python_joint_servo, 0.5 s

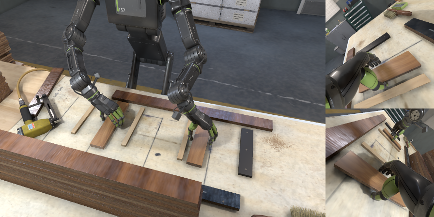R joints 59 2 -64 44 85 -58 -66, 559 68 16, 8 4 -100, 0 100 4, 75, tips 15 2 124, 21 92 126, 4 92 125, -12 92 122, -27 92 108. L joints 40 30 -24 62 -3 -91 96, 568 470 26, 12 5 -99, 1 -100 -5, 64, tips 15 -9 124, 21 -88 125, 4 -88 125, -12 -90 122, -28 -91 109. Torso joints 435. Camera 1214 495 785, -70 -20 -68, -28 96 0
right.servo_j([1.031, 0.027, -1.121, 0.760, 1.489, -1.014, -1.153])
right.gripper.move(0.075)
right.move_thumb(0.015, 0.002, 0.124)
right.move_index(0.021, 0.092, 0.126)
right.move_middle(0.004, 0.092, 0.125)
right.move_ring(-0.012, 0.092, 0.122)
right.move_little(-0.027, 0.092, 0.108)
left.servo_j([0.696, 0.515, -0.421, 1.088, -0.048, -1.586, 1.672])
left.gripper.move(0.064)
left.move_thumb(0.015, -0.009, 0.124)
left.move_index(0.021, -0.088, 0.125)
left.move_middle(0.004, -0.088, 0.125)
left.move_ring(-0.012, -0.090, 0.122)
left.move_little(-0.028, -0.091, 0.109)
torso.move(0.435)

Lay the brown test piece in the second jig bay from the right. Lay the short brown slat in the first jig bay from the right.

right.servo_j([1.029, 0.029, -1.120, 0.763, 1.490, -1.013, -1.153])
right.gripper.move(0.074)
right.move_thumb(0.015, 0.003, 0.125)
right.move_ring(-0.012, 0.091, 0.122)
right.move_little(-0.027, 0.093, 0.108)
left.servo_j([0.692, 0.507, -0.424, 1.068, -0.055, -1.567, 1.681])
left.gripper.move(0.068)
left.move_thumb(0.015, -0.005, 0.124)
left.move_ring(-0.013, -0.089, 0.122)
